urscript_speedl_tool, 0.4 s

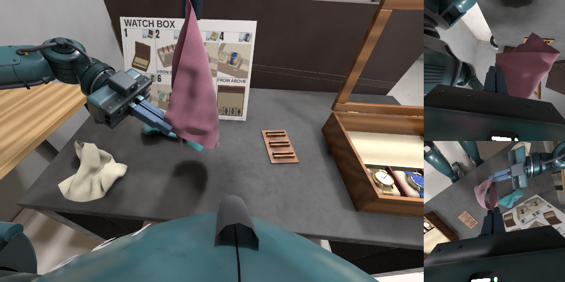R -29 68 308, -18 98 -9, -91 -13 40, 2. L -86 237 246, 83 42 -36, 40 0 92, 2. Base. Head 6 49. Camera 429, 0 75 66, 100 0 0

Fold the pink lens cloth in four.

speedl(in_tool([0.001, -0.009, 0.004, 0.01, -0.02, 0.07]), a=5) # right
rq_move(255) # right
speedl(in_tool([-0.003, -0.002, -0.006, -0.02, 0.05, -0.01]), a=5) # left
rq_move(255) # left
set_base([0.000, 0.000, 0.000])
set_head([0.00, 0.00])
